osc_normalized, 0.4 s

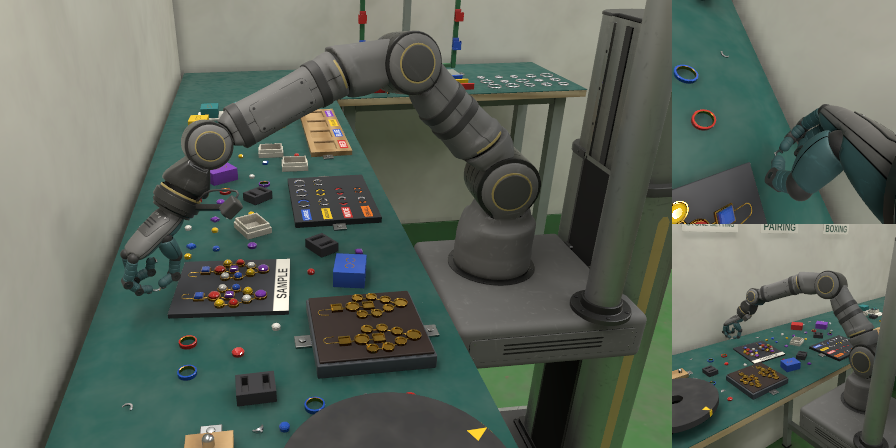R 608 155 43, 0 0 -100, 86 51 0, 3, tips 15 27 90, 15 48 92, 5 36 57. Base. Camera 447 901 504, -11 -89 -45, -99 12 0

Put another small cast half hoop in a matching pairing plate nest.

[-0.300, -0.335, 0.007, 0.000, -0.006, -0.789, 1.00, -0.001, 0.011, 0.001, 0.000, 0.000, 0.000, 0.000, 0.006, -0.006, 0.000, 0.000, 0.000]
